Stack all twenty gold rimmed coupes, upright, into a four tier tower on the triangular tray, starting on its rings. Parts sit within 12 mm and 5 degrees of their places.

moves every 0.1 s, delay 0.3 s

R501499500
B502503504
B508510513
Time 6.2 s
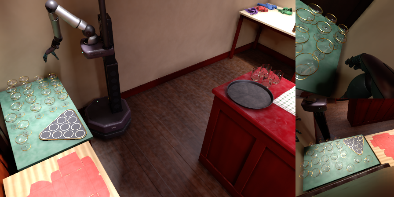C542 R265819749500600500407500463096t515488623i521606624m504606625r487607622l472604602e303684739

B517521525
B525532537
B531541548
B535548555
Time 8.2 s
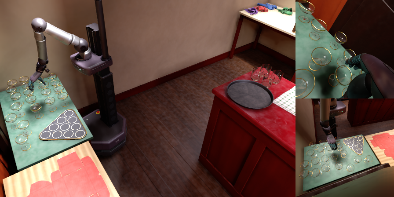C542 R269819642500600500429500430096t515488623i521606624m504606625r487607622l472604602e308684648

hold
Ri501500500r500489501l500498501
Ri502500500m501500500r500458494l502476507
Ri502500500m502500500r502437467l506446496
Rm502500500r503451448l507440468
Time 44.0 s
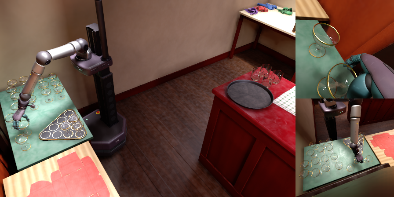C542 R257849563500600500450499413081t515499625i524595626m506595625r490540563l479539557e316727610

hold
R502498502r500501497l500500498
R503492502
R509482503
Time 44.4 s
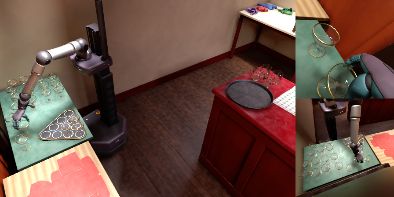C542 R257849563500600500450500413081t515498625i524595626m506594625r490540560l479540554e316727610

R516468505500499500500m500494500r499501498l500501498
R528461507e523459498
R540461510500498500500e531456497
R550467512r500502499l500501500e538460494
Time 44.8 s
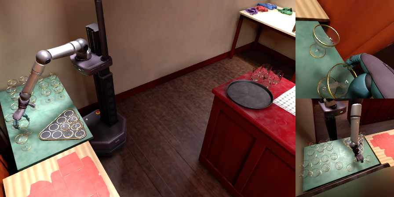C542 R259845563500600500451500413081t515499625i524595626m506594625r490541557l479541552e318722610

R558475515500498500500e543466493
R564484516500498499500e547474491
R568491517e551482489
R570496517500498499500e554488489
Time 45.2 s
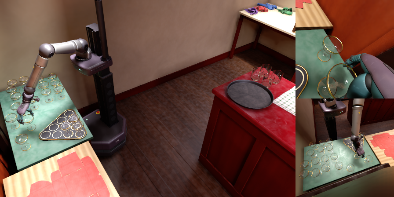C542 R274834566500600499452499412081t515499625i524595626m506594625r490543556l478542551e330709608

R571500517500498500500
R569504517501497500500
R568507517
R563511516500498500500
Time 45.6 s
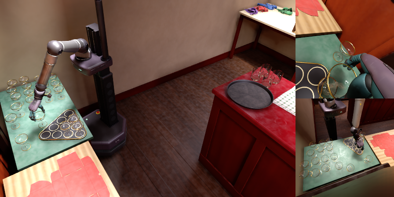C542 R296832571500600499454499411081t515499625i524595626m506594625r490543556l478542551e348704604

R557515515500498500500e549514492
R546518512500498500500e541518492
R534519509e530520493
R521516506e519517495
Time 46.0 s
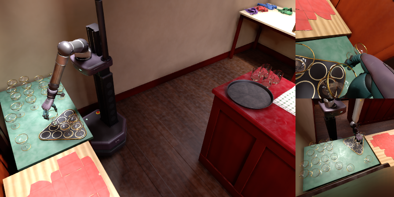C542 R318835576500600500456500410081t515499625i524595626m506594625r490543556l478542551e366705602

R510510504e510511497
hold
R501500502
Rt501512501i499494500
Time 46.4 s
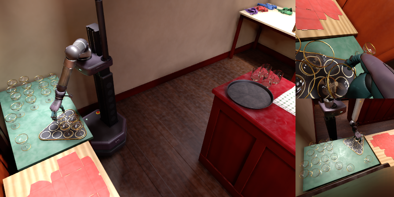C542 R327841579500600500457500410081t515499625i524595626m506594625r490543556l478542551e374711600

hold
R501500501
R503505500500499500500
R506510500
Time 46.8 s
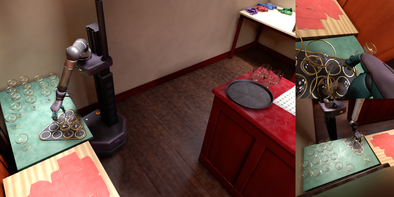C542 R327841579500600500457500410081t515499625i524595625m506594625r490543556l478542551e374711600

R507512500
R506512500
R504511500
R502509500
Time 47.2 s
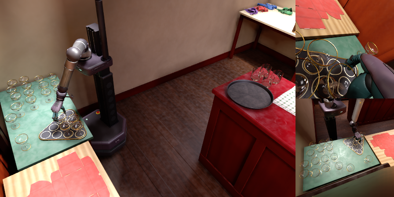C542 R328844578500600500458500409081t515499625i523595625m506594625r490543556l478542551e375714599

hold
hold
hold
Rt500509501i500495501m500495500
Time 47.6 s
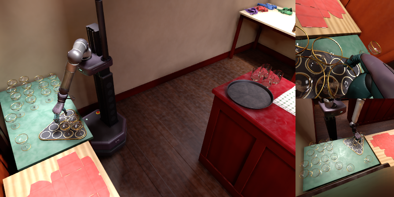C542 R329847578500600500458500409081t516499625i524595625m506594625r490543556l478542551e376717598

Rt500503500i500498500m500498500
Rt500499500i500501500m500501500
Rt500497500i500503500m500503500
Rt500495500i500505500m500505500
Rt500491499i500510499m500511500r500498504l501498503
Ri500507499m500509500l500499503
Rt499496499r500498507l500499504
Rr500500504
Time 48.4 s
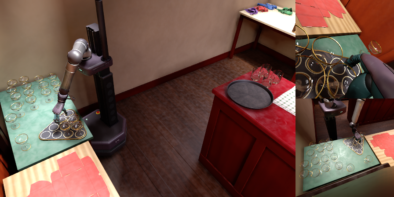C542 R329847578500600500458500409091t516493624i524600625m507599625r490543556l478542551e376717598

R500496502r500500504
R499491503l500500502
R495482502r500500502
R488471498499501499500r500500502l500500502e490473508
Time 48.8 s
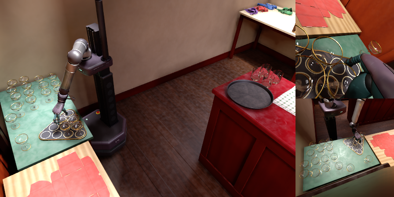C542 R329847578500600500458500409096t515488623i524603625m507607625r490541563l478540556e376717598

R479467490499503499500e484467510
R470469481r500499501
R462476472500504500500l501499501
R455482464500504500500
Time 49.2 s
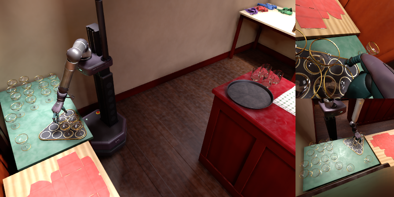C542 R327841578500600500458500409096t515488623i524603625m507607625r490541565l478540558e373710600

R451488458500504500500
R448492454500504500500
R446495453l500500501e446505506
R444496452500504501500e440510509
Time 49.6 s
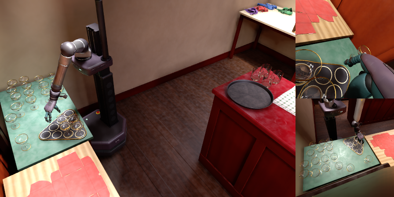C542 R315834568501600500454500411096t515488623i524603625m507607625r490540566l479539559e360703603

R444498453e433514513
R445499453499504500500
R446502455499504500500
R447505457499504500500
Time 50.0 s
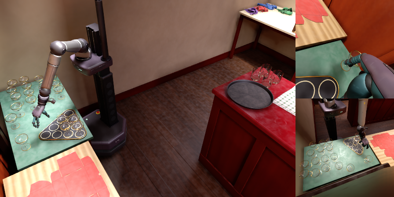C542 R298833552501600500451501413096t515488623i524603625m507607625r490540566l479539560e341706605

R450510461499504501500
R456516466499504501500
R466521475499504500500
R477522483499503500500
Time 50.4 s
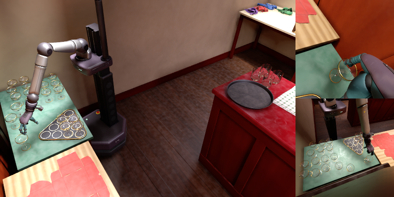C542 R281835537501600501447501415096t515488623i524603625m507607625r490540566l478539560e313717615

R487518491
hold
hold
hold
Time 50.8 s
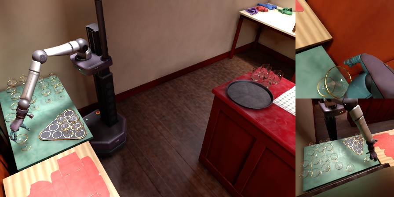C542 R269841528501600500443500418096t515488623i524603625m507607625r490540566l478539560e306734617

R501500501
hold
R501502501t500505501i500495500m500494500
R500512501t500512501i500489500m500488500
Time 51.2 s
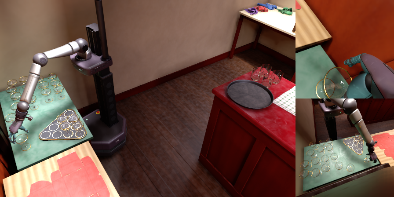C542 R268843527500600500443500418096t515488623i524603625m507607625r490540566l478539560e306735617

R500523501t500508501m500488500
R500522502t500506500m500495500
R501515502i500504499
Rt501508501i500501501m500498500r500500499l500500499
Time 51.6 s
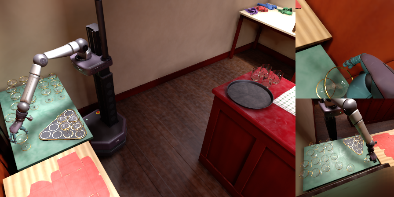C542 R268845527500600500443500418084t515496624i523593627m507598625r490540566l478539560e306736617

R501502501t501512502i500497501m500495500r500500497l500500497
Rt501513502m500493500l501500497
Rr500500497
Rt501513501i499496501m500492500r500500497l501501498
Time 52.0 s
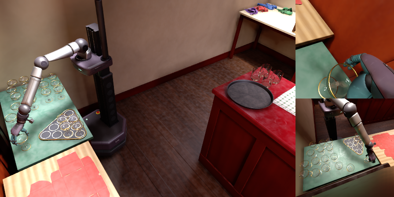C542 R268850527500600500443500418082t515498624i524595626m506596625r490540565l478540559e307742616

Rr500500497l501500498
Rr500500497l500500498
Rr500500497l500500498
R501498502
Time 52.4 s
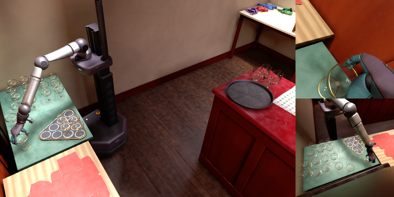C542 R268850527500600500443500418082t515499624i524595626m506596625r490540561l479540555e307742616

R503492503500499500500r500501498l500501498
R507483505500495500500
R512471508500490501500
R518465512500485501500i500495500r499501499l500501498
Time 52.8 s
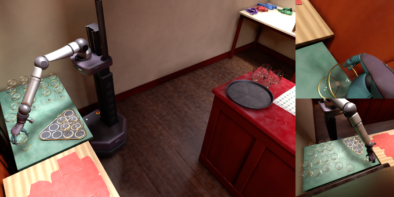C542 R268850527500600500443500418082t515499624i523595626m506596625r490540559l479540553e307742616

R525467516500481500500e478468528
R531474519500478500500e475476532
R536483522500477499500r500501499
R541490524500477500500
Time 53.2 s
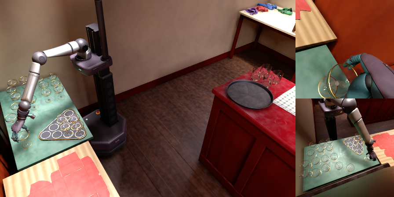C542 R273840530500600500456500410081t515499625i524595626m506596625r490541557l478542551e303730620

R545496526500477499500
R548498527500477500500
R549499528500477499500
R549499528500476500500
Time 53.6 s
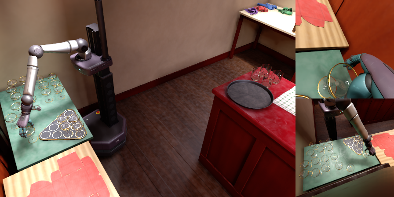C542 R286836537499600500480500402081t515499625i524595626m506596625r490542556l478542551e297724630

R548499528500476499500
R546501526500477500500
R542504524500478499500
R535509520500480499500t499512501r500501500e482534525
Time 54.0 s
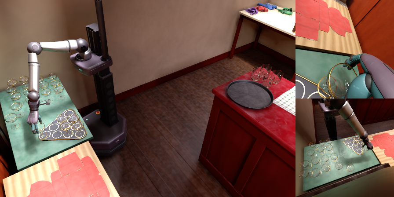C542 R301837546499600500507500400081t515499625i524595626m506596625r490542556l478542551e291724638

R526514516500484499500e485535521
R517514511500490500500e491529512
R510510506500495500500e496518505
Re499507501
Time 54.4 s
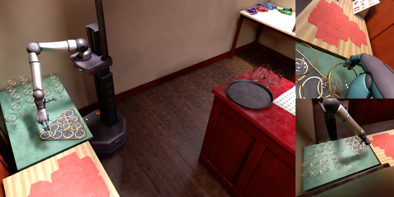C542 R314839553500600500530500405081t515499624i524595626m506596625r490543556l478542551e286732645

hold
hold
hold
R503504504
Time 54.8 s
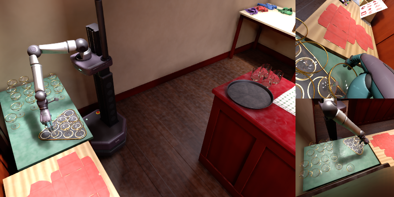C542 R316842554500600500534500406081t515499624i524595626m506596625r490543556l478542551e285735646

R505509506
R507512508
R507512507500500501500
R505509505
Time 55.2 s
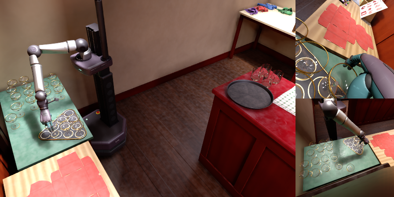C542 R316843555500600500534500406081t514499624i524595626m506596625r490543556l478542551e285735646

R503508503
R501505502
hold
hold
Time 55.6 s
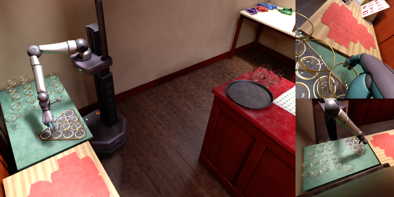C542 R318847557499600500534501406081t514499624i524595626m506596625r490543556l478542551e287734643

hold
Rt500506500i500498500m500496500
Rt501500500i500500501m500499500
Rt500498500i500502500m500502500
Rt500496500i500504500m500504500
Rt500491499i500510499m500511500r500499502l500499501
Rm500509500r500499504l501498505
Ri500505499m500505500l500499504
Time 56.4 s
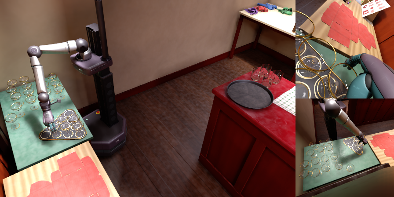C542 R318848557499600500534501406085t515496624i524596626m506597625r490543556l478542551e287734642

Rr500499506l501498504
R500498501l500499504
R500496501r500499505l501499504
R500491500499501500500r500500502
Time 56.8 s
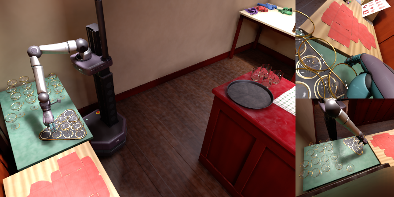C542 R318848557499600500534501406096t515488623i524606624m506606625r490542560l478540555e287734642

R499482501499503500500r500500501
R497471505499506500500r500500501
R492465515500509500500
R487465528500512500500
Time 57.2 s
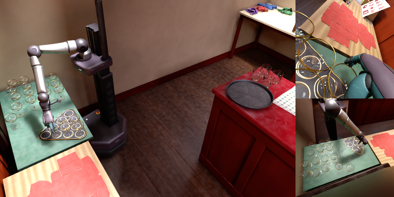C542 R318846556499600500534500406096t515488623i524606624m506607625r490541565l479539559e287732642

R481470542500514500500
R475475553500515500500
R471481561500516500500
R470487567500516500500
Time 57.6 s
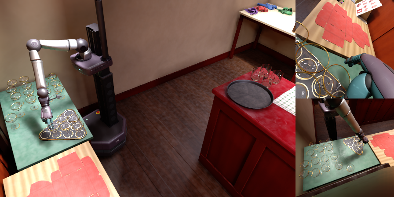C542 R315836562499600500524500403096t515488623i524606624m506607625r490540566l479539559e296710638

R470491569500515500500
R470494570500515500500
R470496569500515500500
R470498569500515500500
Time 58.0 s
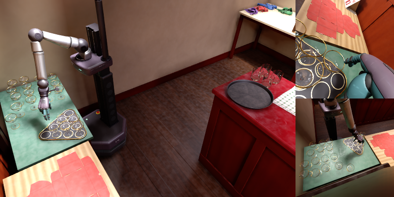C542 R306830581499600499506499400096t515488623i524606624m506607625r490540566l479539559e301696643

R471499569501515500500
R471500569501515499500
R471501569500514499500
R471503569500514500500
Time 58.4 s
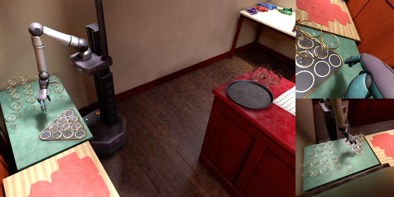C542 R296829603499600499489499401096t515488623i524606624m506607625r490540566l479539559e299692654

R471504569500515500500
R471507569500515500500
R472510567500515500500
R472514566500515500500
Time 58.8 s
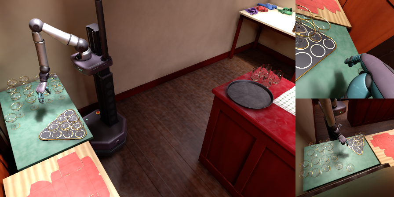C542 R286829626499600499473499404096t515488623i524606624m506607625r490540566l479539559e295691668

R474519561500515500500
R476525555500514500500
R482527543500513500500
R488525530501510500500
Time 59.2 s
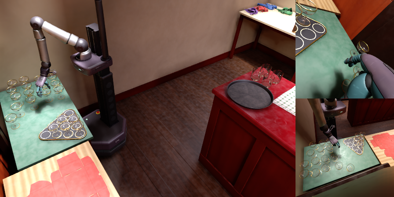C542 R276833648500600499457499410096t515488623i524606624m506607625r490540566l479539559e291695681

R494518517
R498510509501503500500
hold
hold
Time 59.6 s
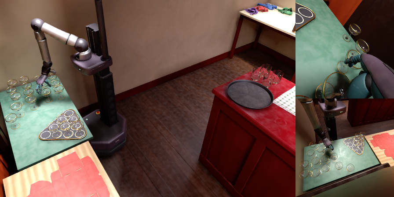C542 R270841661500600499445499417096t515488623i524606624m506607625r490540566l479539559e287703687

hold
hold
hold
R501499499
R502499499
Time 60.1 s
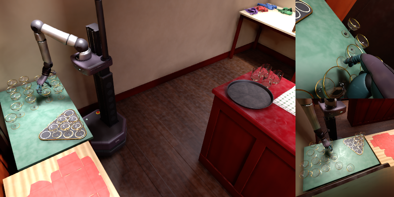C542 R269843663500600500443500418096t515488623i524606624m506607625r490540566l479539559e286704687

hold
R502500499
hold
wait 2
R501511501t500505501i500495501m500494500
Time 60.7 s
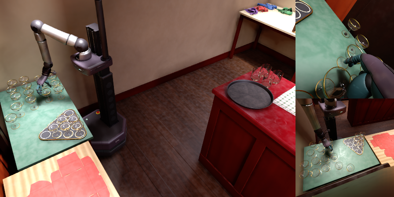C542 R270843662500600500443500417096t515488623i524606624m506607625r490540566l479539559e286704687

R501521501500501500500t500512501i500489501m500488500
R501521501t500508501i500488500m500488500
R501513500t500506500i500496500m500495500
R501505500t500502500
R501502501t500508501i499499500m500498500r500500499
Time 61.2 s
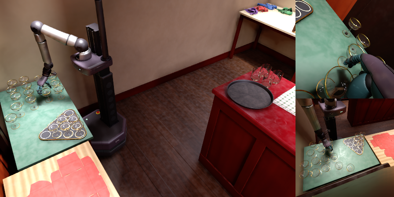C542 R270847662500600500443500418086t515496624i524596626m506597625r490540566l479539559e284709687

Rt501512502i499495501m500495500r500500497l500501498
Rt500513502i499494501m500494500l501500497
Ri500494501r500500497l501500497
R501501500t500512501i500493501m500492500r500500497l501500498
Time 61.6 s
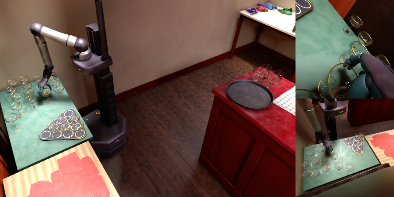C542 R270850662500600500443500418083t515498624i524595625m506596625r490541566l479539559e284710686

Rr500500497l500500498
Rr500500497l500500498
R501498499
R501492497499501500500t500513501m500493500r500501497l500501498
R503482492499504500500
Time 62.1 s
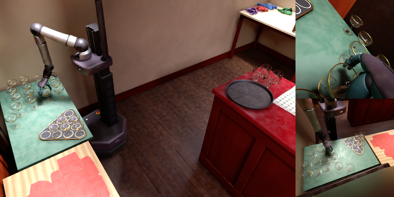C542 R270850662500600500443500418082t515498625i524595626m506595625r490540561l479539555e284710686

R506469484500507501500
R513461474500511500500r499501498l500501499
R521459463500513500500
R530463456500515500500
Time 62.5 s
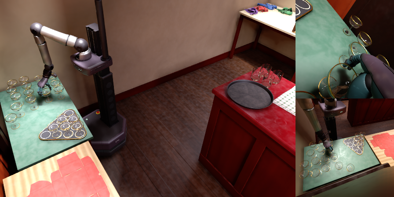C542 R270847661500600499441500419081t515498625i524594626m506595625r490541558l479540552e285706685

R538470452500516500500r500501499l500501499
R546478452500517500500
R551486454500517500500
R555491456500517500500
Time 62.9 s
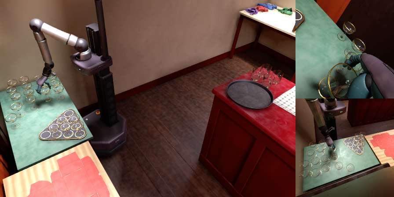C542 R275835651500600499431500427081t515498625i524594626m506595625r490542556l478541552e291696675

R557496458501517500500
R558498460501516500500
R559501461501516500500
R559503462500517500500
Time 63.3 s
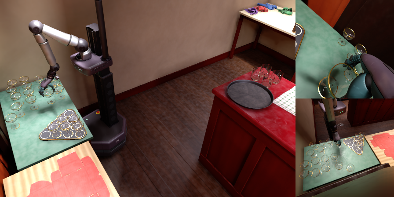C542 R293829633500600499417499444081t515498625i524594626m506595625r490543556l478542551e302691648

R559506462500517500500
R559508463500517500500e542517450
R558511463500517500500e540520455
R556515466500517500500e536525459
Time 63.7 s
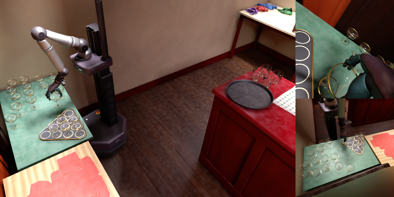C542 R312830619500600499408500460081t515498625i524594626m506595625r490543556l478542551e315695627

R551519469501516500500e531529464
R542522475501514500500e524531470
R531522482500511499500e517529477
R519518489500507499500
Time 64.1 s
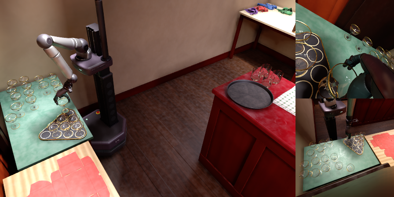C542 R331834607499600499402499478081t515498625i524594626m506595625r490543556l478542551e328702613

hold
hold
hold
hold
